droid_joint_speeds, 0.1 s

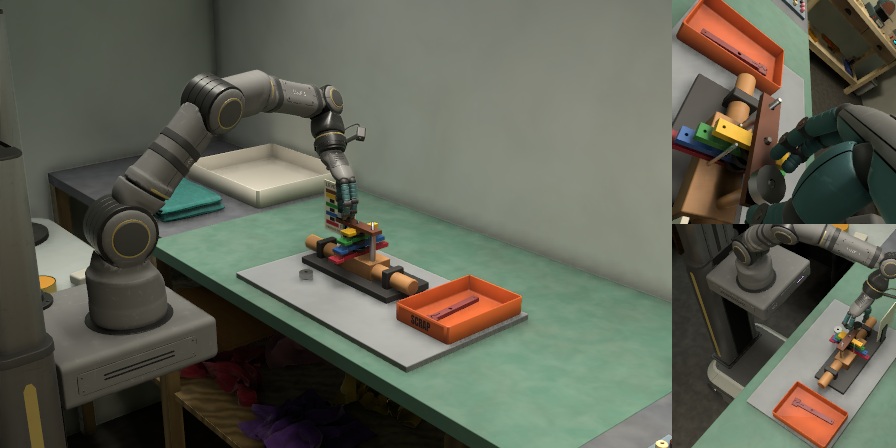R joints 8 38 24 72 -43 98 131, 511 -37 144, 0 0 -100, -40 -92 0, 38, tips 12 14 105, 20 65 106, 5 64 105. Torso joints 528. Base. Camera -522 -1301 711, 59 73 -34, 78 -63 -1

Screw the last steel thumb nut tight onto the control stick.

[0.09, -0.45, 0.09, 0.54, 0.01, -0.21, -0.18, 0.53, 0.000, 0.000, 0.000, 0.000, 0.000, 0.000, 0.000, 0.000, 0.000, 0.000, 0.000, 0.000, 0.00]
